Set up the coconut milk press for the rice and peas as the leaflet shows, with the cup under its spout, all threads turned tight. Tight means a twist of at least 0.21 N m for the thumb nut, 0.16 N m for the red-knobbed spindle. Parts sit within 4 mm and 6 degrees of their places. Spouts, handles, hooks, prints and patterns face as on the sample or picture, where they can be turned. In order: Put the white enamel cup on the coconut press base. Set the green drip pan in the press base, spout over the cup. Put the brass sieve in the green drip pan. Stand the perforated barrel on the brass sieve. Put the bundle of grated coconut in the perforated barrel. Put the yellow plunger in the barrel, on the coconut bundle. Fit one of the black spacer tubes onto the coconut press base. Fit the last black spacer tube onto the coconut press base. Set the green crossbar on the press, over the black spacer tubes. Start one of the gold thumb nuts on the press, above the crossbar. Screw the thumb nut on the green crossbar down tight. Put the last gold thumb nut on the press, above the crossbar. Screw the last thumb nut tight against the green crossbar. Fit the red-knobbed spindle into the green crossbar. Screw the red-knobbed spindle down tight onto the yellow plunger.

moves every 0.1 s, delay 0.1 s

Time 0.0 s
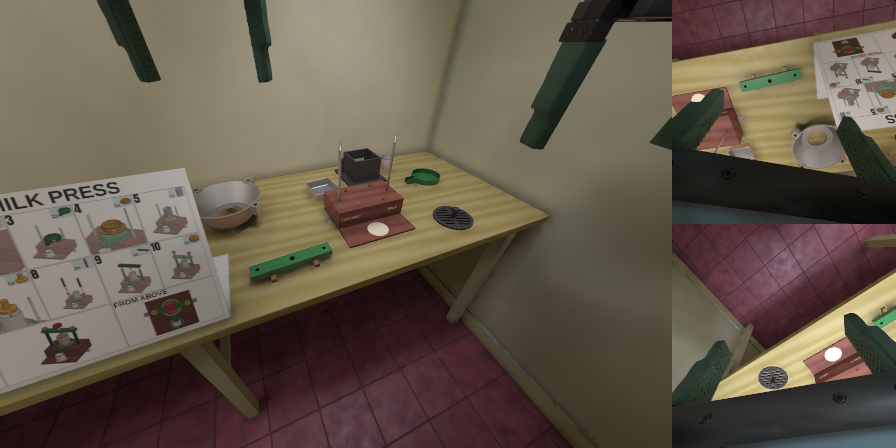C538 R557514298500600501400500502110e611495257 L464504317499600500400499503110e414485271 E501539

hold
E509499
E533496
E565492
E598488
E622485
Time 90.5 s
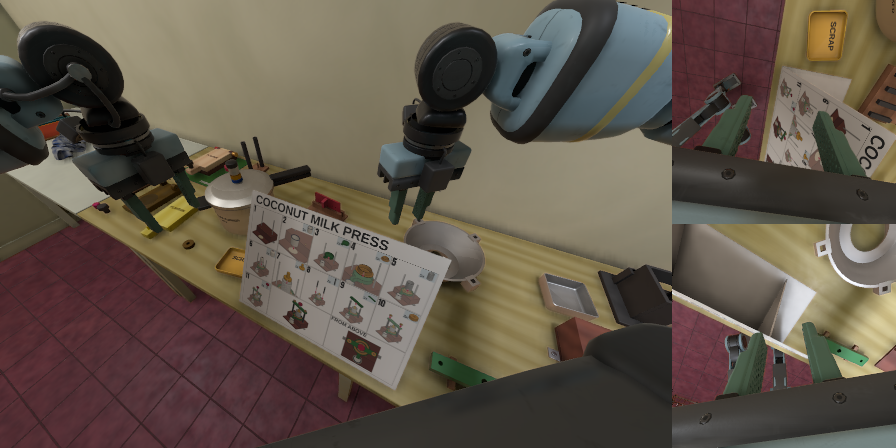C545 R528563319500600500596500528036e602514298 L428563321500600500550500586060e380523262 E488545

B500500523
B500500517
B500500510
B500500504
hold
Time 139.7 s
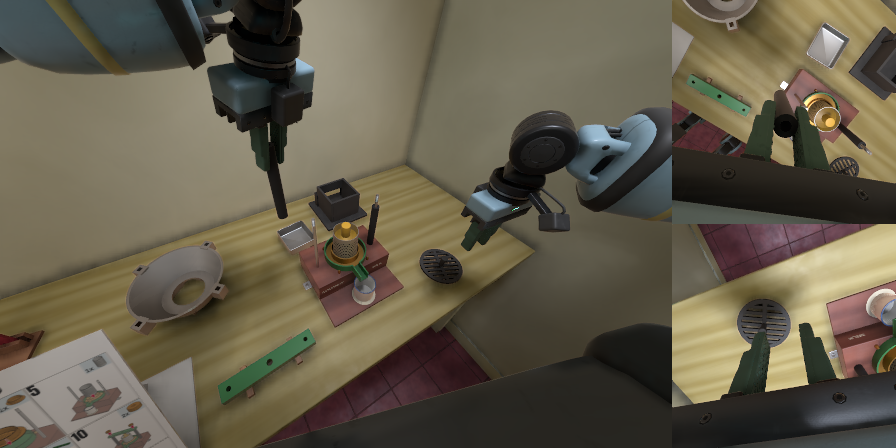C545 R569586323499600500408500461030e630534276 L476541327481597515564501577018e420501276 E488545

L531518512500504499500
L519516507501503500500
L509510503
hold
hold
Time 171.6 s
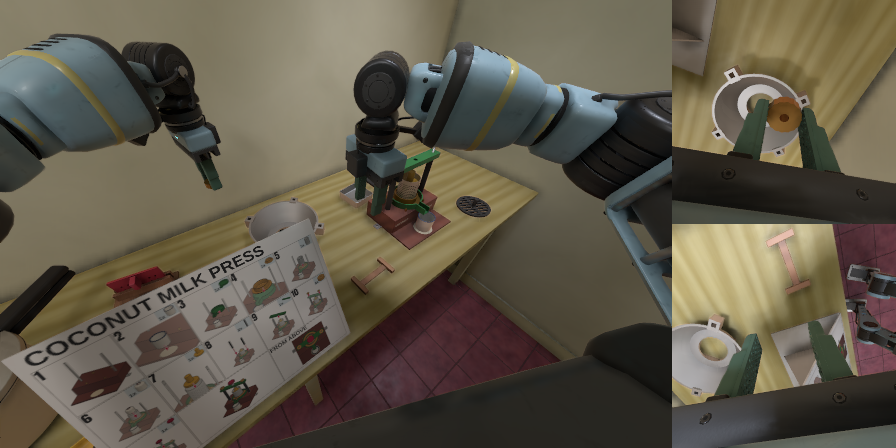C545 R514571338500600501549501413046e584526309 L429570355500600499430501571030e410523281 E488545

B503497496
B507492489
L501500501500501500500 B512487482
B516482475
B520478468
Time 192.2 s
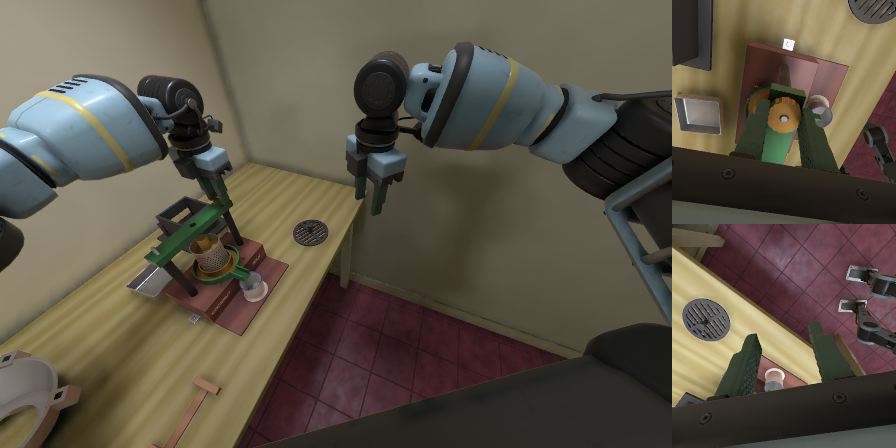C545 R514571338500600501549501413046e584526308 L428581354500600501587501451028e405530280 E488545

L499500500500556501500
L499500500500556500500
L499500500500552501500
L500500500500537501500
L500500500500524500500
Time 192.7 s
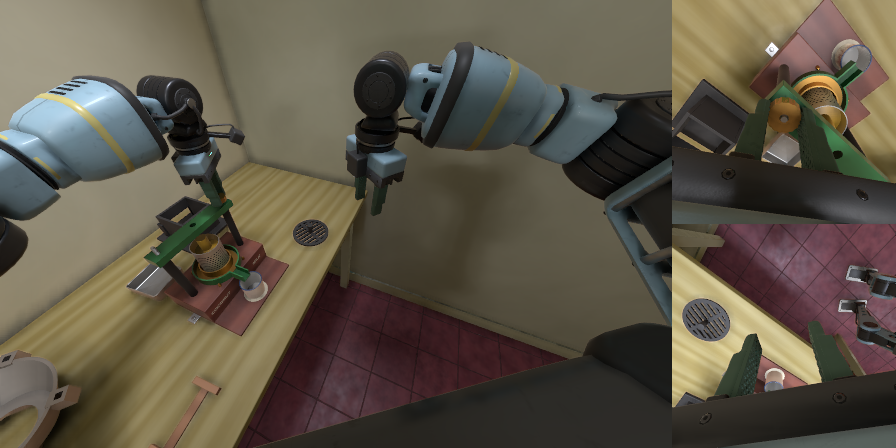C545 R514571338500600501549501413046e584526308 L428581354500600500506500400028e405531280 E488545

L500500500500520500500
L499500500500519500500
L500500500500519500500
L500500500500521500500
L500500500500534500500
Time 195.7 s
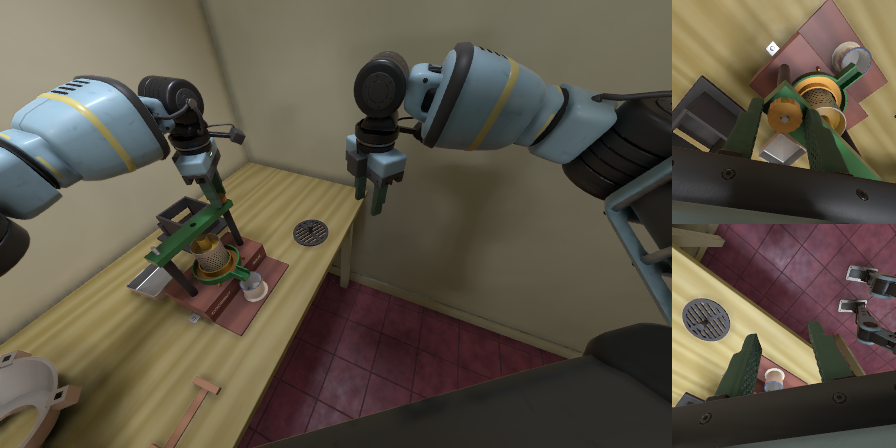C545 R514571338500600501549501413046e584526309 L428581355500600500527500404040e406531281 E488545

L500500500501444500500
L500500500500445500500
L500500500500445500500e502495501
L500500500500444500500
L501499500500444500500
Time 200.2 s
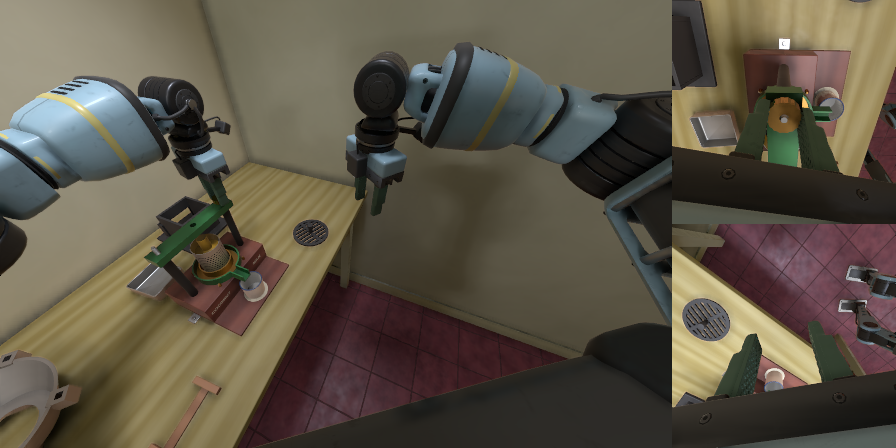C545 R514571338500600501549501413046e584526309 L428581354500600500581500441028e405531281 E488545

hold
L500500500500502500500
L500500500500506500500
L500500500500510500500
L500500500500508500500
hold
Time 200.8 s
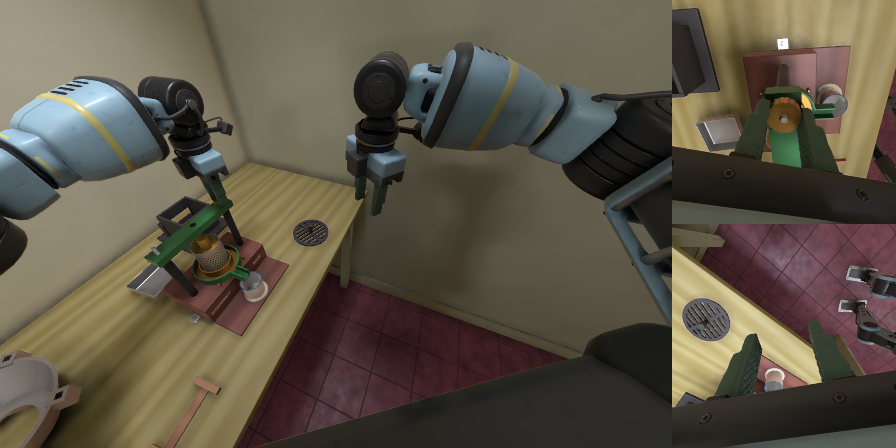C545 R514571338500600501549501413046e584526309 L428581354500600500576500435028e405531281 E488545

hold
L500500500500506500500
L500500500500510500500
L500500500500508500500
hold
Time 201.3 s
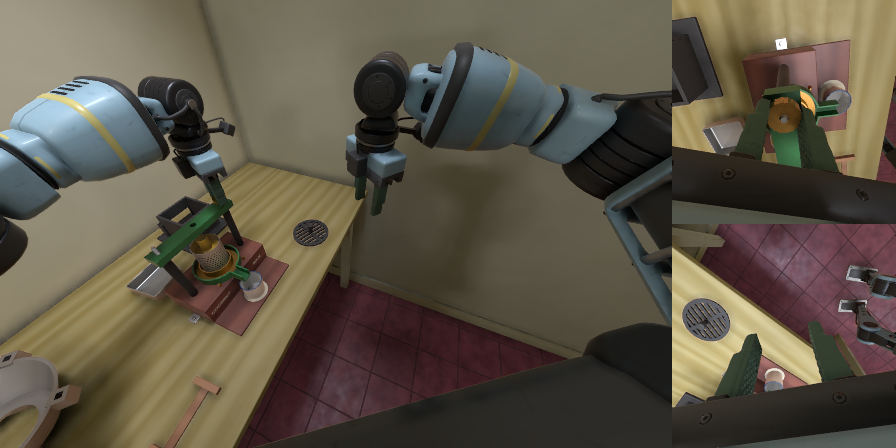C545 R514571338500600501549501413046e584526309 L428581355500600500570500429028e405531281 E488545

hold
L500500500500502500512
hold
hold
hold
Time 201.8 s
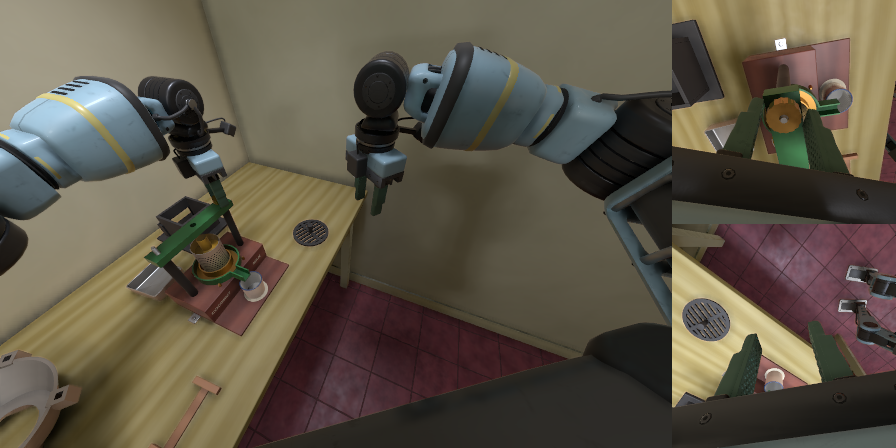C545 R514571338500600501549501413046e584526309 L428581355500600500569500427040e405531281 E488545

hold
hold
L498487499
L494475497
L480469488
L465473477
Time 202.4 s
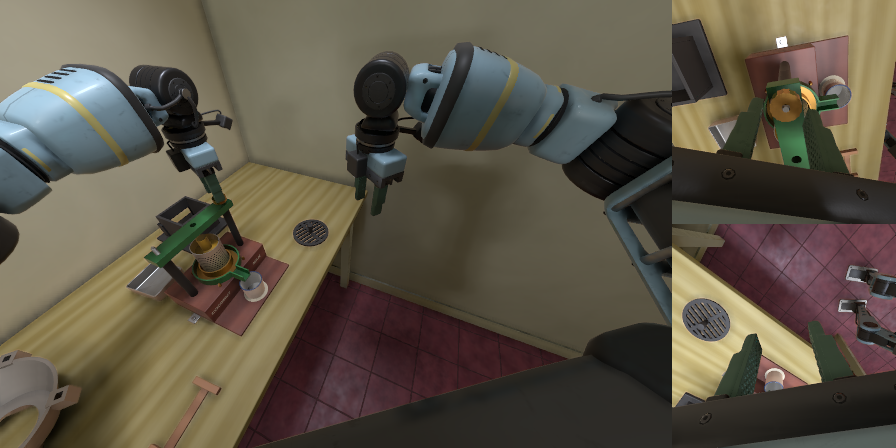C545 R514571338500600501549501413046e584526308 L427576354500600500569500427040e405528280 E488545

L453485469500500500500
L448500463
L449509460
L451514458
L455520457e461508457
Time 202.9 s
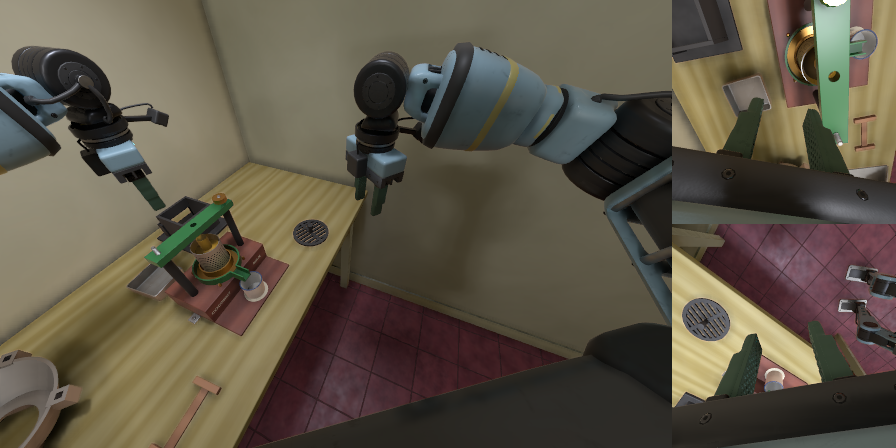C545 R514571338500600501549501413046e584526308 L403570337500600501568501427040e380527263 E488545

L458527457
L462530456
L463532455
L465531455
L468533454499499501500
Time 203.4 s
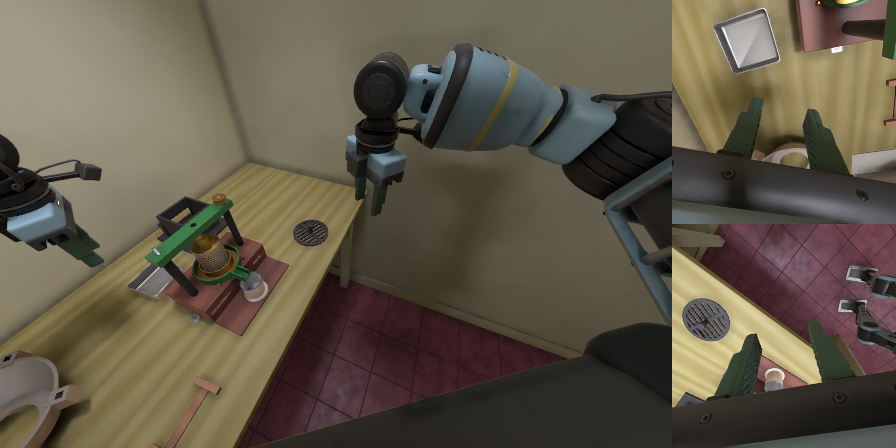C545 R514571338500600501549501413046e584526309 L379585313500600501568500427040e361534237 E488545

L472533456
L477532461
L484527471
L490520482
L495511492
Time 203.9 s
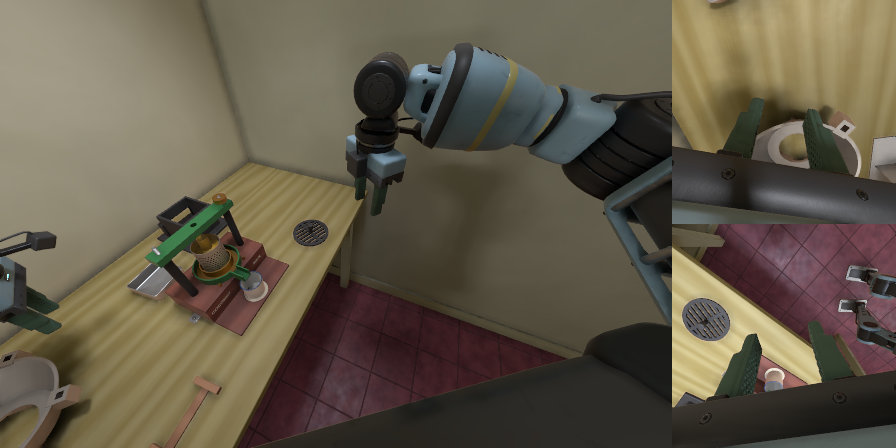C545 R514571338500600501549501413046e584526309 L365602291499600500569501428040e355540215 E488545

hold
L500500500
hold
hold
B497503503
B492508509
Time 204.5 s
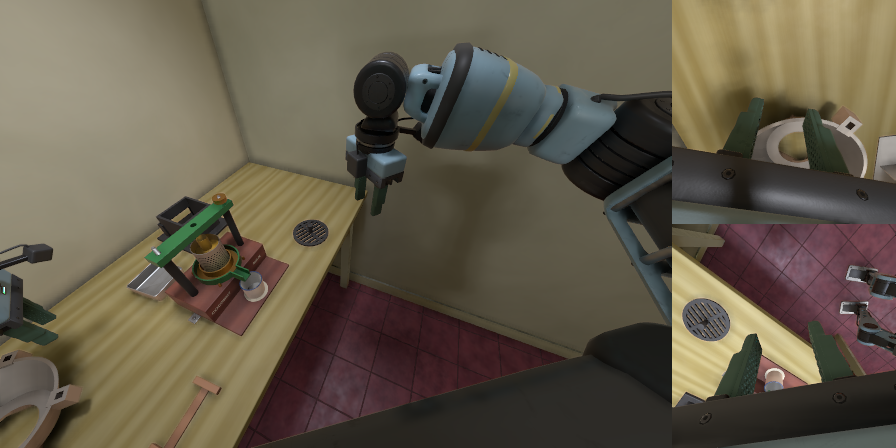C545 R514571338500600501549501413046e584526308 L364605289499600500569500428040e355541213 E488545

B486513516
B481518523
B476522528
B472526532
B468529536
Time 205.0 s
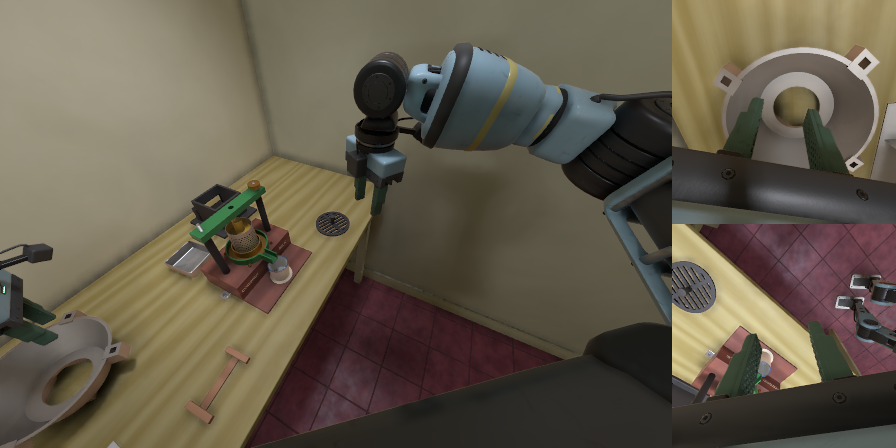C545 R514571338500600500549500413046e587526309 L364605289499600500569500428040e356541216 E488545

B465531540
B463533543
B462534544
B462534544
B463533543
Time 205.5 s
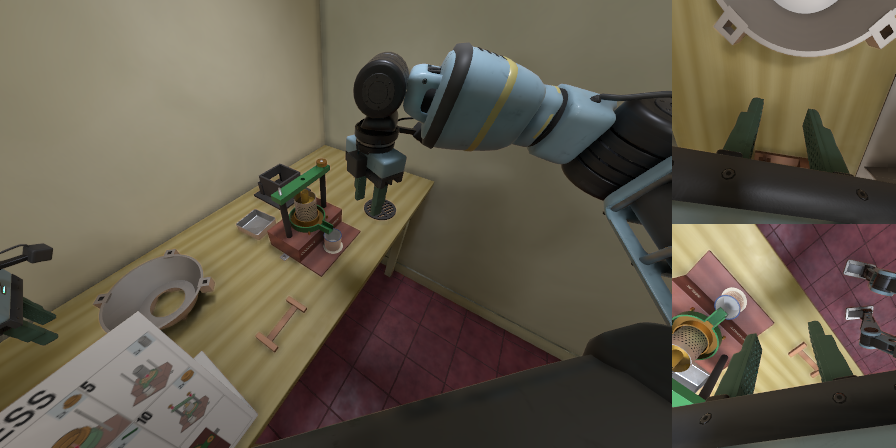C545 R514571338500600500549500413046e588526309 L364605289499600500569500428040e356541217 E488545

B465532541
L501500500 B467530538
B470527534
B474523530
B479519524
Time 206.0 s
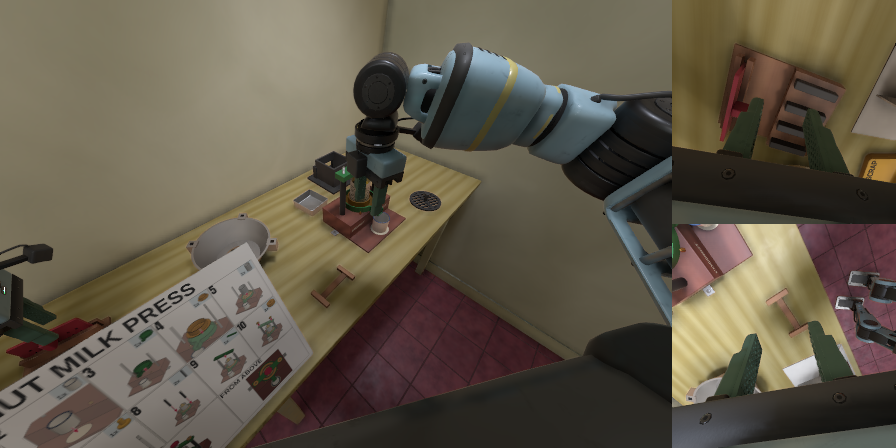C545 R514571338500600501549500413046e587526310 L364605289499600500569500428040e356541216 E488545

B485515519
B490510512
B495505506
hold
hold
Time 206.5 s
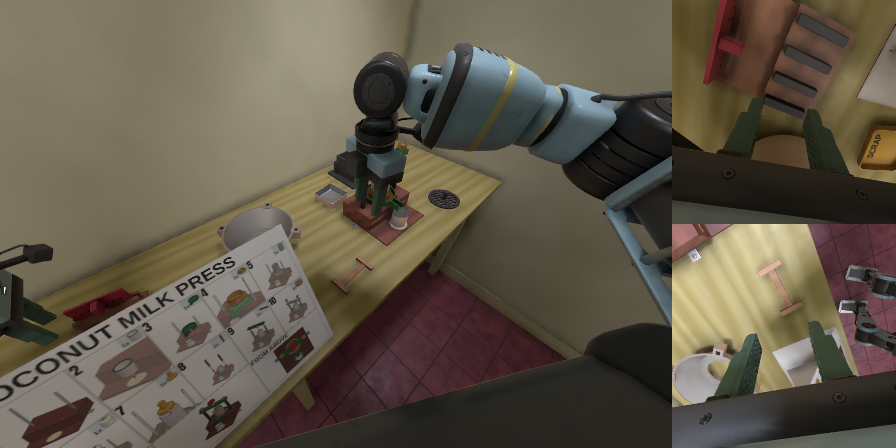C545 R514571338500600501549501413046e585526309 L364605289499600500569500428040e355541213 E488545

hold
hold
hold
hold
hold
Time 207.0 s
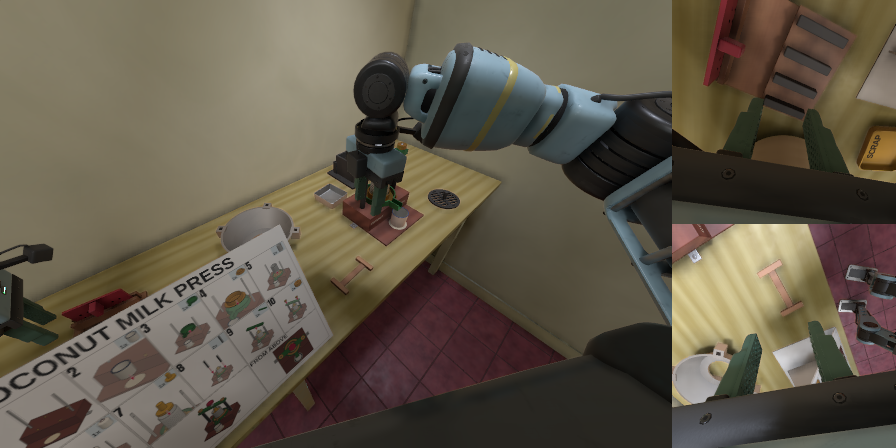C545 R514571338500600501549501413046e584526309 L364605289499600500569500428040e355541213 E488545

L495492497500495500500
L488483493500490499500
L480479487500483498500
L473479483500476498500
L468482479499472497500
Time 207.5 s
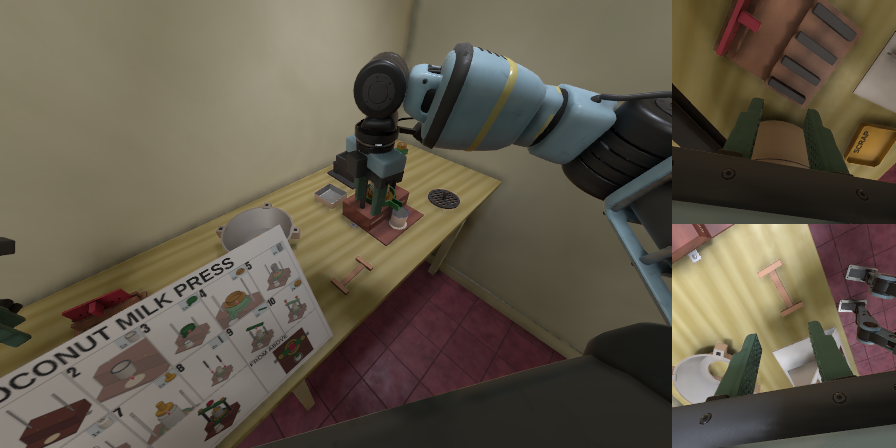C545 R514571338500600501549501413046e584526309 L357598285501600500582499443040e354540208 E488545

L466485477499470497500
L466489475498469497500
L466493474498469497500
L467497473498468497500
L468498472497468497500
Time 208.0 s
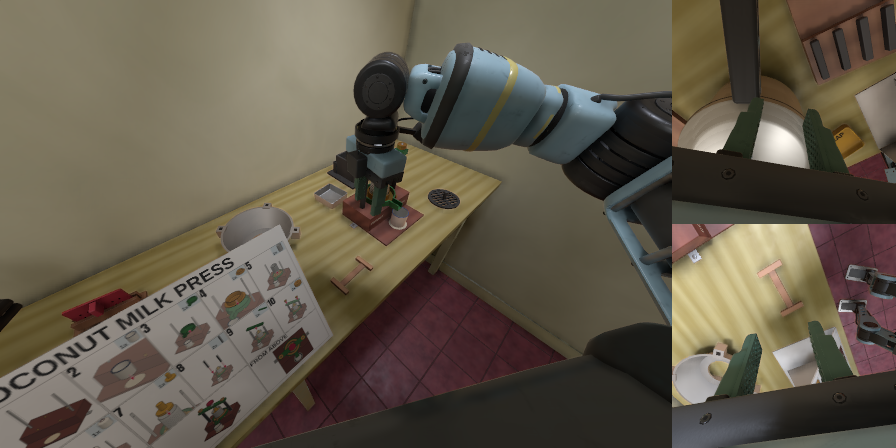C545 R514571338500600501549501413046e584526309 L338591271507600499600493498040e354539198 E488545

L469499471496469497500
L470500470496469497500
L471500469496469498500
L471500468496469498500
L473500467496469497500
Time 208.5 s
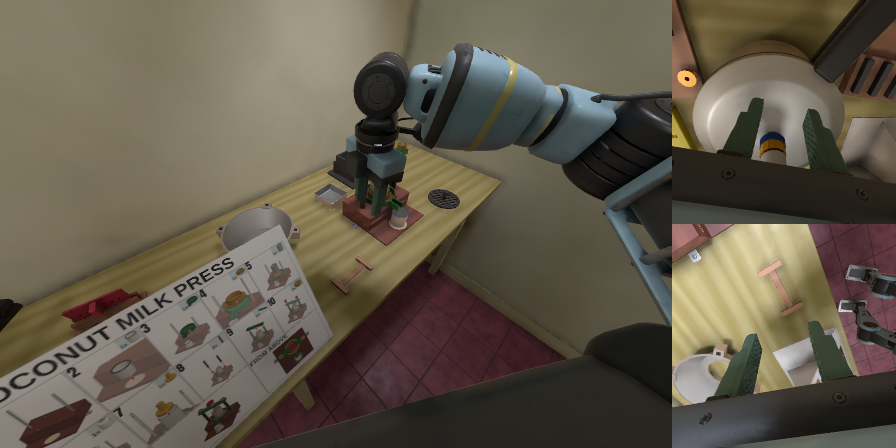C545 R514571338500600501549501413046e584526309 L322591255513599499582490556040e355539191 E488545

L474501466495469497500
L475501465494469497500
L476501465494469498500
L477507465494469498500
L479516466495471497500
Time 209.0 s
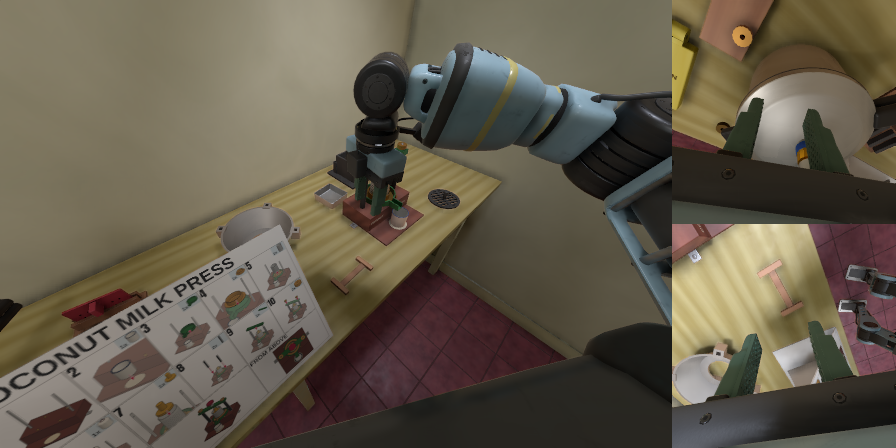C545 R514571338500600501549501413046e584526309 L307592236519598499535494594040e356539187 E488545

L484533473495478498500
L489548481496485499500
L493554489498491500500
L496552494499496500500
L497542497
